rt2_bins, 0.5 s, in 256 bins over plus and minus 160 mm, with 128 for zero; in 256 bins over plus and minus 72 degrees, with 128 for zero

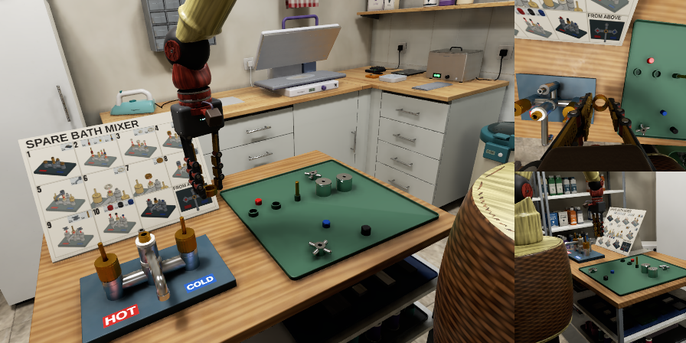R 587 302 167, 0 0 -100, 3 -100 0, 32. Base. Camera -20 533 486, 78 -46 -42, -54 -84 -7

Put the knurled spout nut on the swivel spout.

0 105 215 139 128 128 132 217 128 128 128
